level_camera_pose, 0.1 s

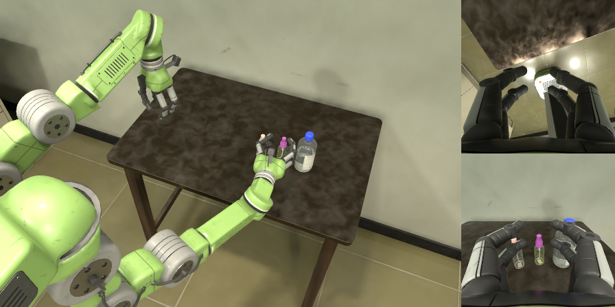R 152 905 853, 34 5 94, 94 0 -34, 43, tips 18 -29 146, 18 30 146, -18 30 146, -18 -29 146. L -203 762 858, 0 100 0, 72 0 -70, 35, tips 18 25 147, 18 -26 147, -18 -26 147, -18 26 147. Camera 1074, 0 74 67, 100 0 0
R538726463534505594594500466043t500500500i500500500m500500500r500500500 L449690465500600500572500430035t500500500i500500500m500500500r500500500

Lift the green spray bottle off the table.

R538728463534505594594500466043t500499500r500499500 L449692465500600500572500430035
